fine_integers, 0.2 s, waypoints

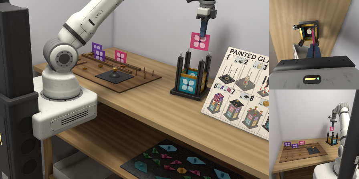R 659 -253 282, 0 0 -100, 97 22 0, 3. Base. Camera -669 -1005 626, 70 60 -39, 67 -74 6
65943,-25254,28232,-19552,-24561,-34,313,0,0,0

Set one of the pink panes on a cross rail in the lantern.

66285,-25089,28004,-19549,-24552,-40,0,2,2,-2
